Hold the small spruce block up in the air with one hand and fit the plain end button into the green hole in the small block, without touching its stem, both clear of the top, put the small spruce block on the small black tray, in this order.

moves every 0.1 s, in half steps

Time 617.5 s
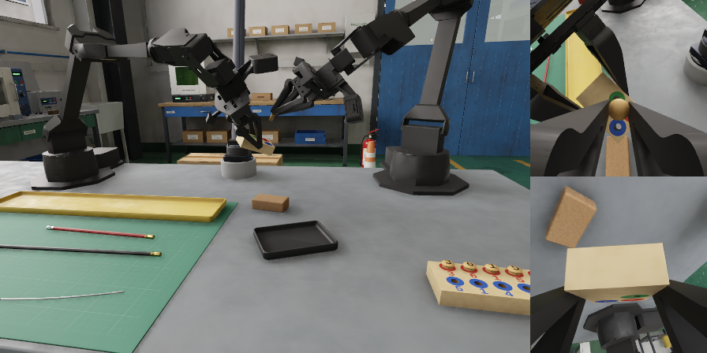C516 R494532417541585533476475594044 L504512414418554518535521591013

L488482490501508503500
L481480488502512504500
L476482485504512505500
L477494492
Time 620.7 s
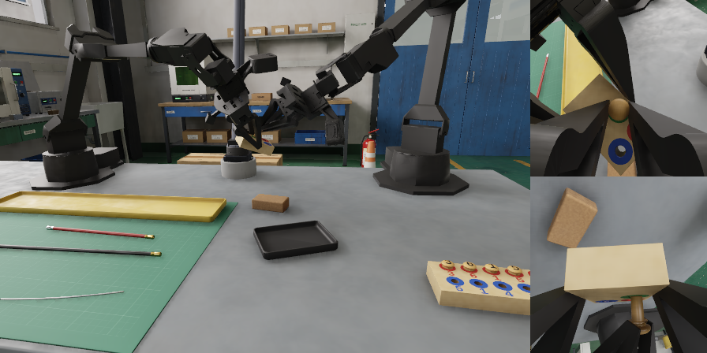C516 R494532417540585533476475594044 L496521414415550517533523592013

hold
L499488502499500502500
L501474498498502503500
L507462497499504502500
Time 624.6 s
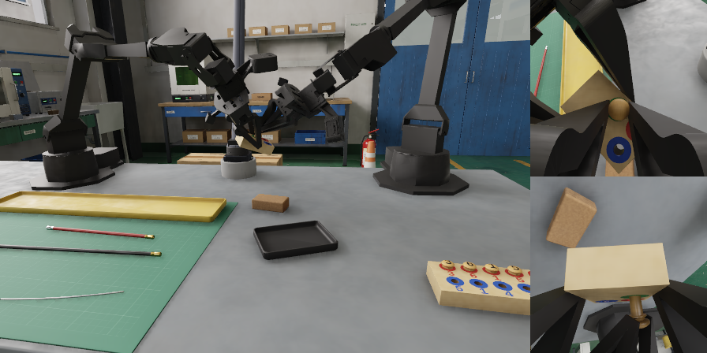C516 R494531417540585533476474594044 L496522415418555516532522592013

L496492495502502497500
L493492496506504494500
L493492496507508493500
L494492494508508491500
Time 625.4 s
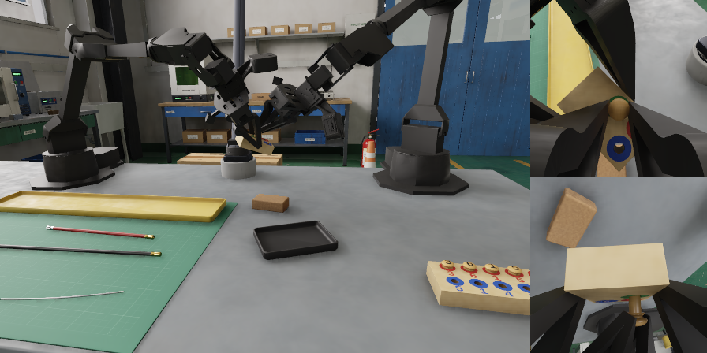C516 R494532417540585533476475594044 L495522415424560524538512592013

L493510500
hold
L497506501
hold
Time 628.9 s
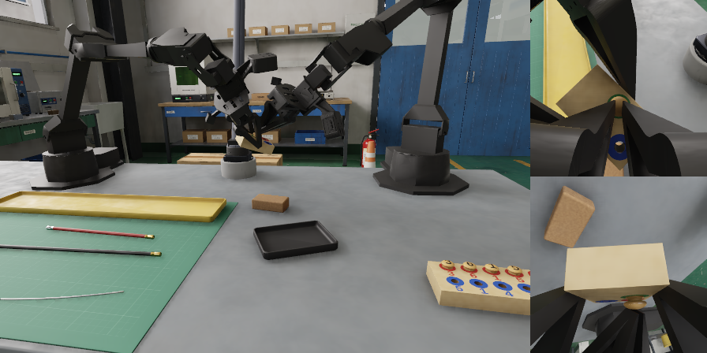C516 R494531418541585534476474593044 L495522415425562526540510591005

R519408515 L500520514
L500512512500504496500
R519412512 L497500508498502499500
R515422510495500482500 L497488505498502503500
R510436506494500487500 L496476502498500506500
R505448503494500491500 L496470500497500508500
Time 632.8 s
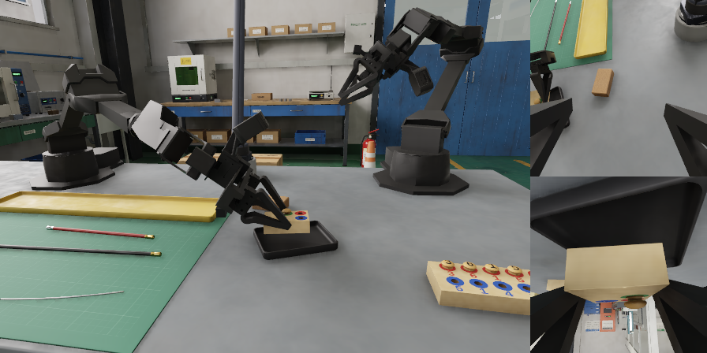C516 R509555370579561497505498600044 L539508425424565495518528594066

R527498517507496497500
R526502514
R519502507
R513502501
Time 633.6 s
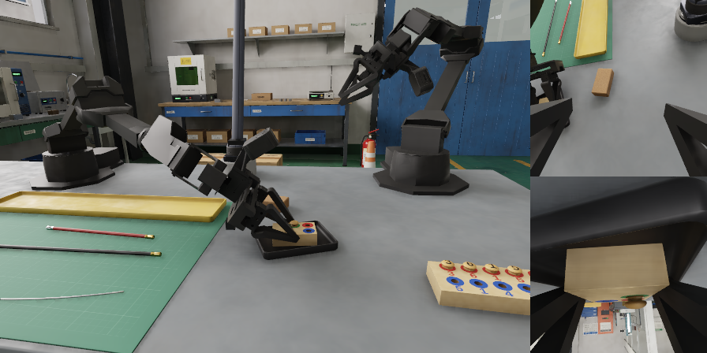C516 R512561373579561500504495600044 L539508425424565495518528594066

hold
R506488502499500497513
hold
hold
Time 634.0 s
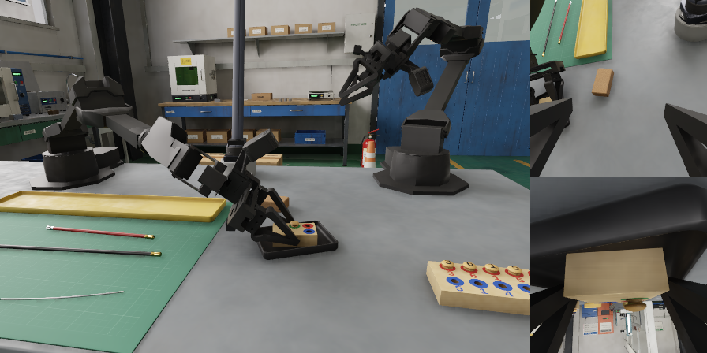C516 R512562373579561501504494600057 L539508425424565495518528594066

hold
R504466498498500496500
R499442490494500494500
R492420486493502493500
R485402486
R474380486494500491509
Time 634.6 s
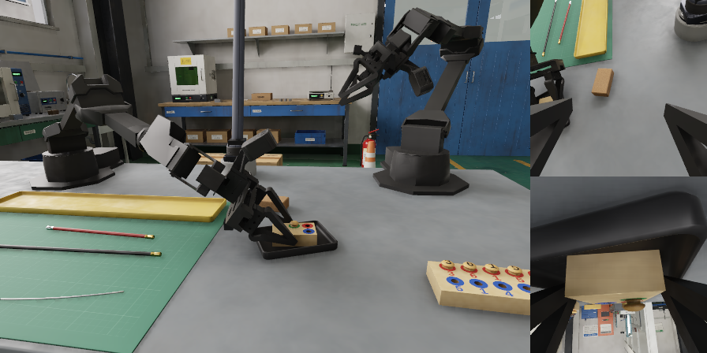C516 R511561373579562501504494600057 L539508425424565495518528594066

R463364488
R448356493
R435348494
R431350497
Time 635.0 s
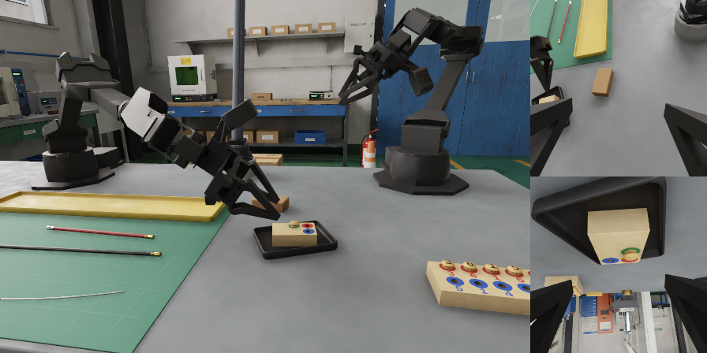C516 R503548373579561501503494600066 L539508425424565495518528594066

R436360500
R450382501
R468406501494500494500
R485426502
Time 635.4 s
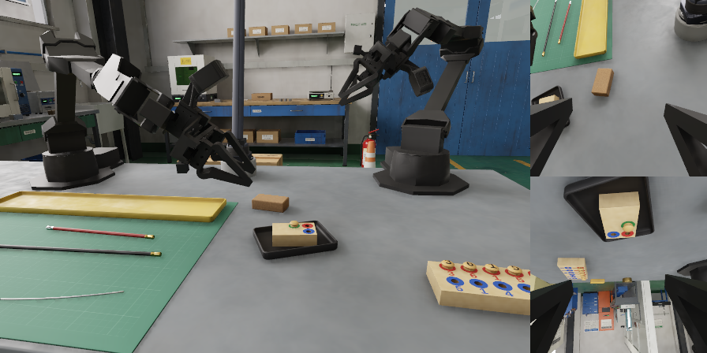C516 R494535372580561501504494600066 L539508425424565495518528594066

hold
hold
hold
hold
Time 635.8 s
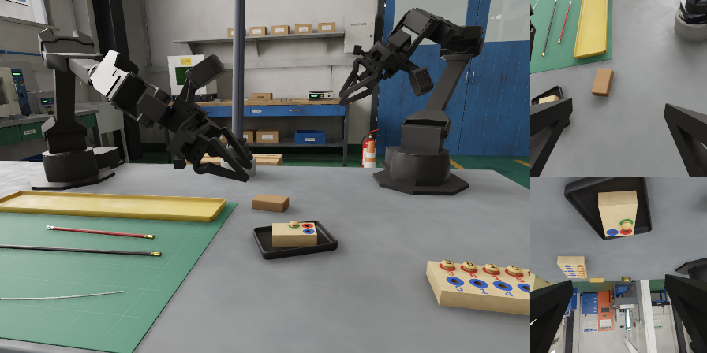C516 R494535373579561501503494600066 L539508425424565495518528594066

hold
hold
hold
hold
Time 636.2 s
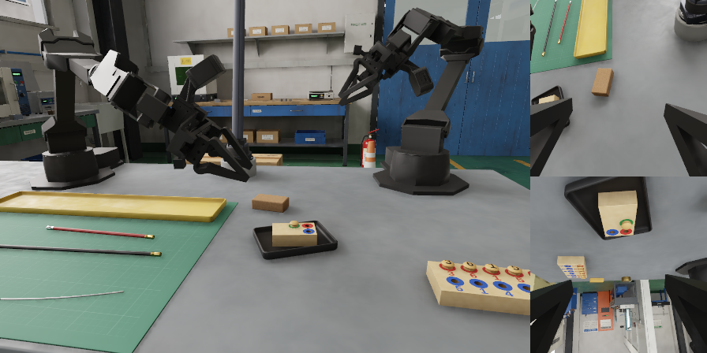C516 R494534373579561501503494600066 L539508425424565495518528594066

hold
hold
hold
hold
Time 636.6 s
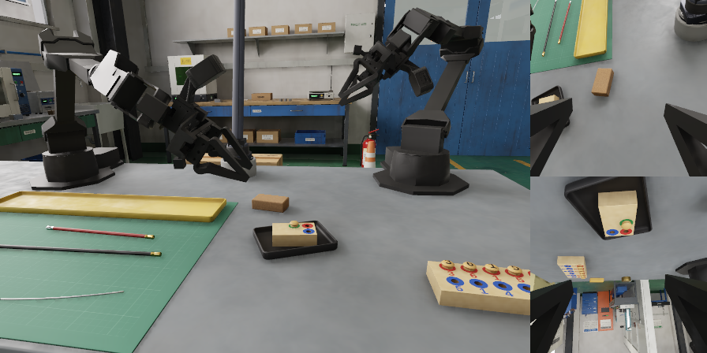C516 R494534373579561501503494600066 L539508425424565495518528594066

done
